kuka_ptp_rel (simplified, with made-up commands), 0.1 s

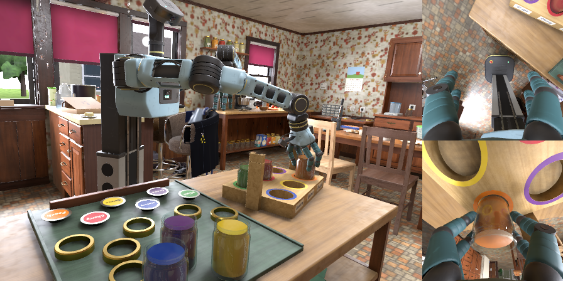R joints 94 11 -115 48 -67 54 80, 666 -69 94, 27 24 -93, -67 75 0, 52, tips 19 -33 131, 19 35 131, -19 36 131, -19 -33 131. L joints 104 43 -79 129 -70 99 -1, 319 103 259, 0 0 -100, 0 -100 0, 112, tips 19 66 131, 19 -66 131, -19 -66 131, -19 66 131. Torso joints 739. Base. Camera 587 -1066 340, -25 95 -19, 96 27 5

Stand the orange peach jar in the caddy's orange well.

R: PTP_REL {A1 -0.29, A2 0.05, A3 -0.10, A4 0.13, A5 -0.16, A6 -0.37, A7 0.09}
R: GRIP(37.1)
L: PTP_REL {A1 0.02, A2 0.01, A3 0.02, A4 0.07, A5 0.03, A6 -0.01, A7 0.06}
